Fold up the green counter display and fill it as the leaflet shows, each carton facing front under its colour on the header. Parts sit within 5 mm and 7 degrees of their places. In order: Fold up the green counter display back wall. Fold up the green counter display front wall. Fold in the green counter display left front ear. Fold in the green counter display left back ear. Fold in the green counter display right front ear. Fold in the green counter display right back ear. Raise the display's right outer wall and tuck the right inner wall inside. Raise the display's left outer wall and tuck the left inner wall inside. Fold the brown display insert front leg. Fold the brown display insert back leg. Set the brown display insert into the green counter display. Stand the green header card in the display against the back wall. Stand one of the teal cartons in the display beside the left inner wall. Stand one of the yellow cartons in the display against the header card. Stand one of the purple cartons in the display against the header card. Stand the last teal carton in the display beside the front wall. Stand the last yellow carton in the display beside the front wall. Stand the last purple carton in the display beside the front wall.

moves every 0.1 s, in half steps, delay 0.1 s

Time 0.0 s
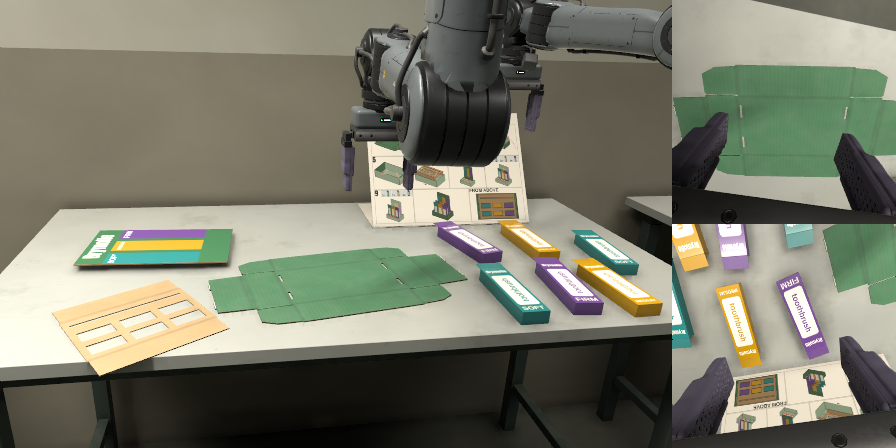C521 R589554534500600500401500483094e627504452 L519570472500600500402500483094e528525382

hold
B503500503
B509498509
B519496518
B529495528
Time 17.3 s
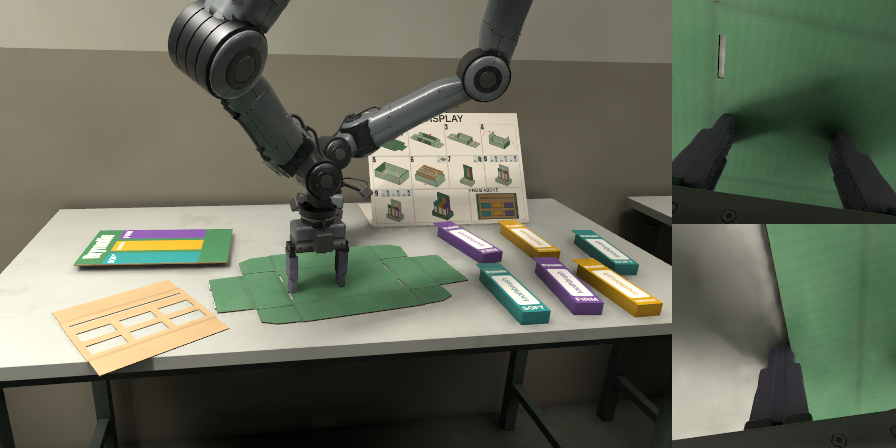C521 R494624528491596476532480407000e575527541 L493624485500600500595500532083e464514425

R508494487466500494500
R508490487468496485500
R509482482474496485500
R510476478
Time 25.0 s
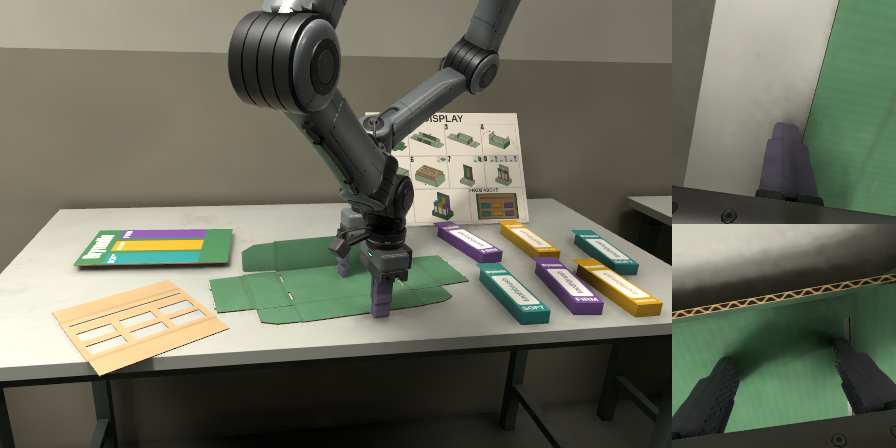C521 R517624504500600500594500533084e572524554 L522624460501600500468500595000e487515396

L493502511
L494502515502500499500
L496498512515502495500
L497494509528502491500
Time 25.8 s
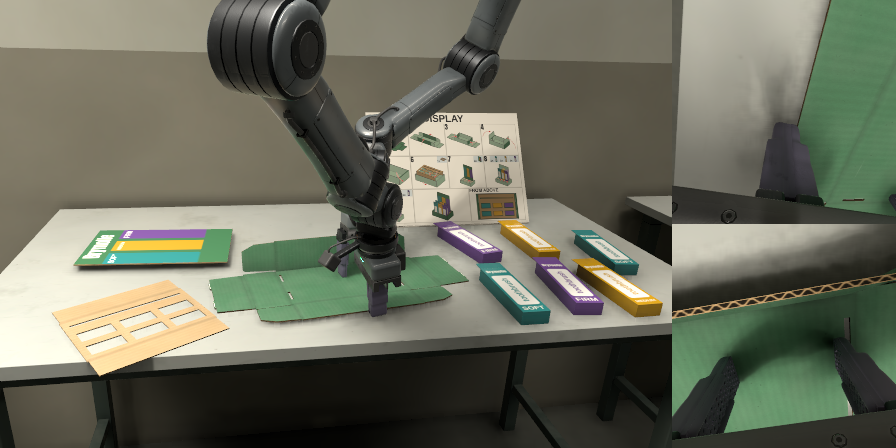C521 R517624504500600500594500533084e572524554 L521623461510596524469480593000e482508389

L496480518531502504500
L496480518522500510500
L502486499499496511500
L509496482480494509500
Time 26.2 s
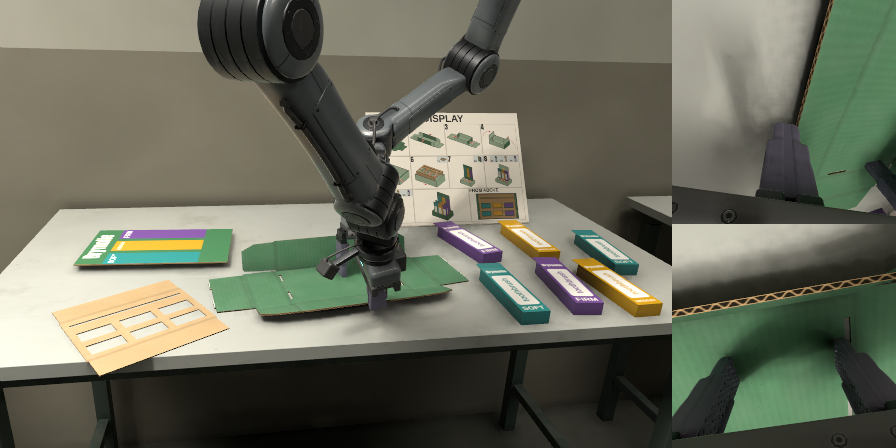C521 R517624504500600500595500533084e572524554 L521620462506592540471464589000e483507386

L509514476468494506500
L504524482466496507500
L502516493478498505500
hold
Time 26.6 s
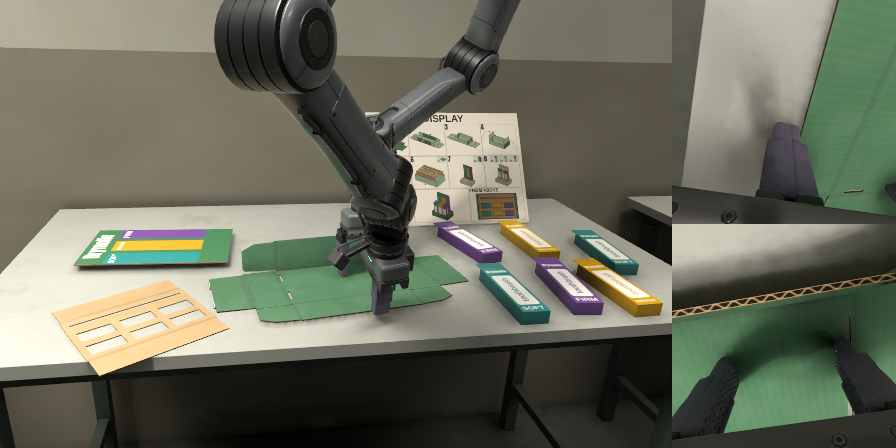C521 R517624504500600500595500533084e571524554 L522622459500598520469481593000e486511389

hold
hold
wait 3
L501502497
hold
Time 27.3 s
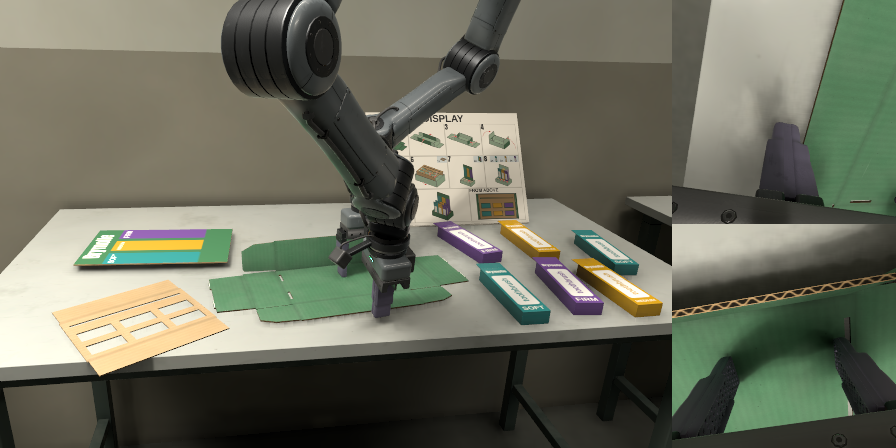C521 R517624504500600500595500533084e572524554 L522623459500598518469483593000e487511389

hold
hold
R504514499 L498502501492500501500
L499506503484500501500
L497508505481500500500
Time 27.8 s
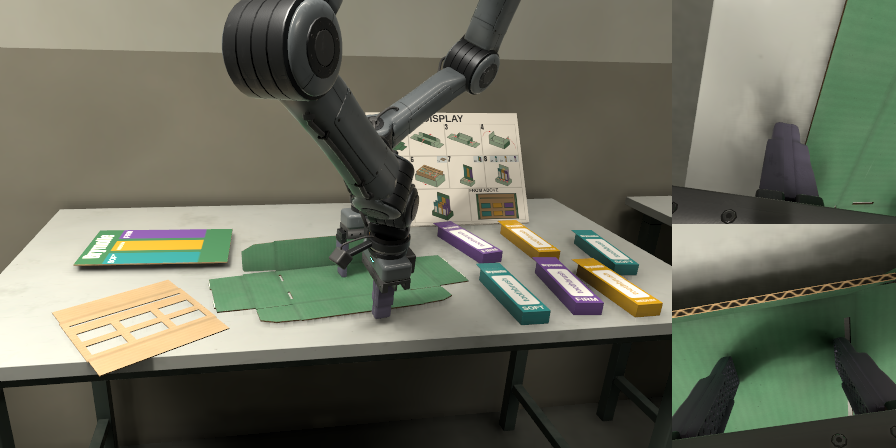C521 R517624504500600500595500533084e572524554 L522623459499599514469486594000e487512391

L496508501481500500500
L496506506485500499500
L497504511489500497500
L496502512
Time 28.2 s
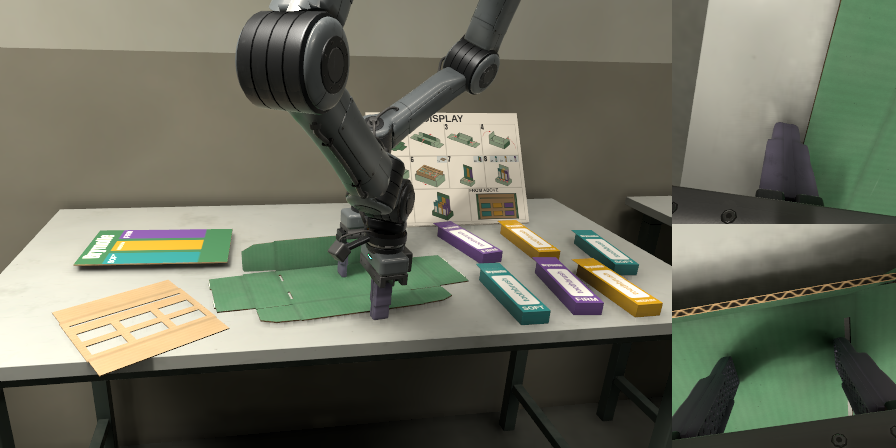C521 R517624504500600500595500533084e571524554 L522625460500600502469498595000e490515395

L496502512502500499500
L496500508513500496500
L497498509528500489500
L497496509535502486500
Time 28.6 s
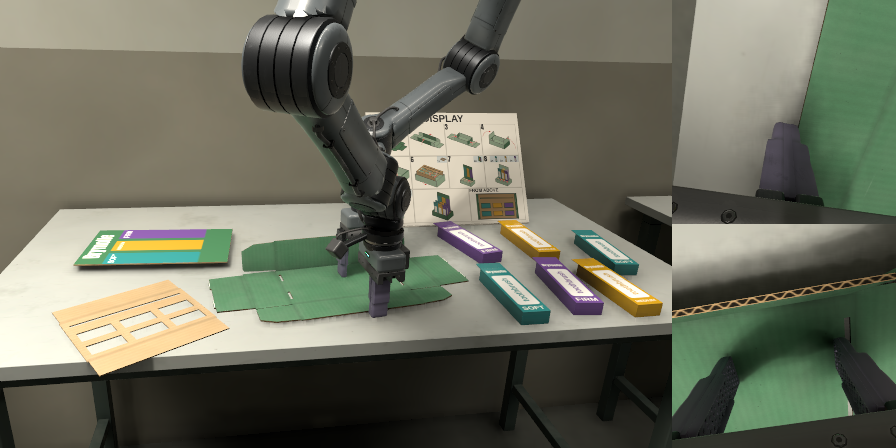C521 R517624504500600500595500533084e572524554 L521624461503600506469495595000e488513392

L496496512536504488500
L496496514536504494500
L495494516536502501500
L496490518533498510500
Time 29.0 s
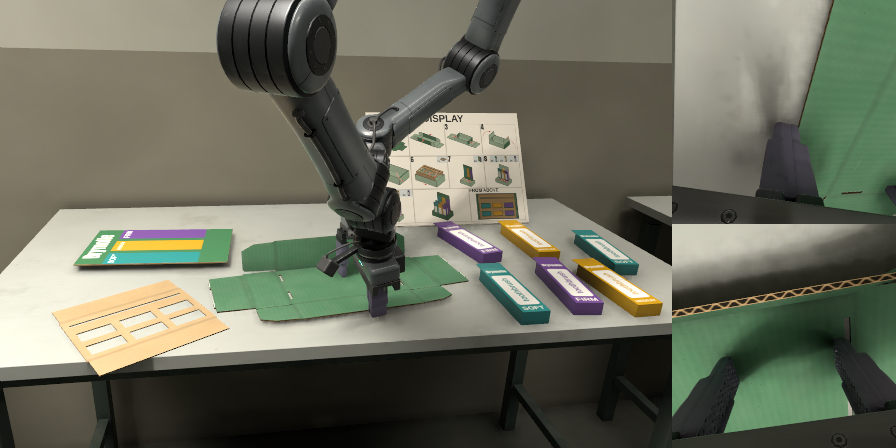C521 R517624504500600500595500533084e572524554 L521623461510595530470474592000e486508387

L494484519529496518500
L494476521521498512500
L492470526509500503500
L490468533501500502500
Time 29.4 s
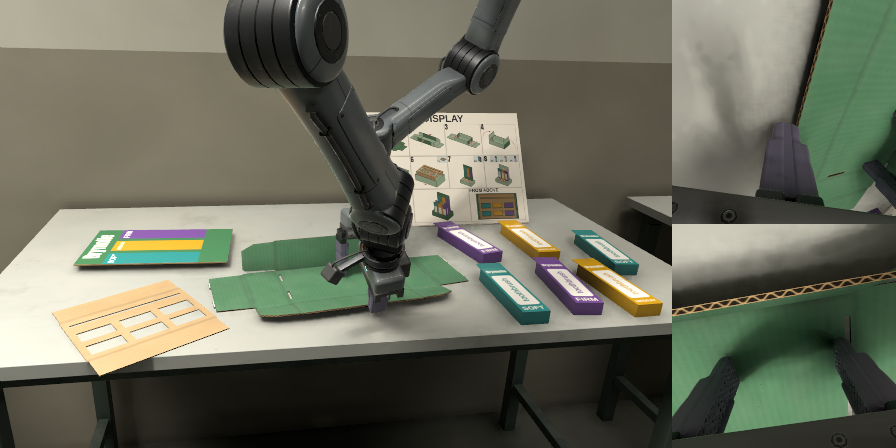C521 R516624505500600500595500532084e571524554 L521620463503590544472458586000e487507384

L488468540495498504500
R502500499500500500500 L504508492502500499500
hold
hold
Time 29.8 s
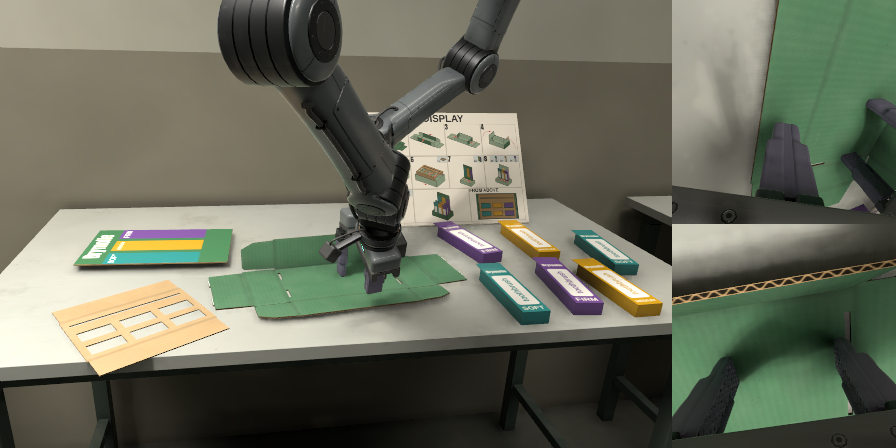C521 R516624505500600501595500532084e572524554 L520619464502590543472459587000e487507384

hold
hold
R499506498 L496488518498500501500
R500512500 L489476537497498503500
